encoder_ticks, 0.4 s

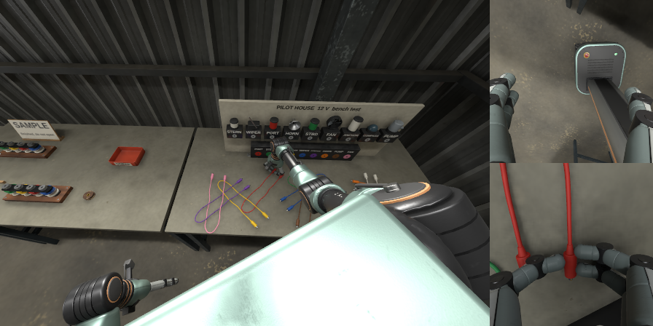R joints 24 18 54 16 -78 -34, 520 -410 4, 1 -2 -100, 92 39 0, 10, tips 0 -15 130, 12 11 131, -12 12 131. L joints -33 8 139 7 -105 91, 232 248 131, 0 -1 -100, -9 -100 1, 126, tips 0 75 145, 12 -74 147, -12 -74 147. Torso joints 906. Base. Head -26 53. Camera 119 -32 799, 54 -26 -80, -44 -90 0
2317,2255,2657,2227,1161,1665,10,0,-15,130,12,11,131,-12,12,131,1669,2135,3625,2132,853,3085,126,0,75,145,12,-74,147,-12,-74,147,906,0,0,2048,1754,2655

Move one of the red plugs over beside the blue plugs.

2311,2258,2678,2229,1146,1669,0,0,9,110,12,-9,116,-12,-9,117,1668,2135,3626,2133,853,3086,126,0,75,145,12,-74,147,-12,-74,147,906,0,0,2048,1754,2655
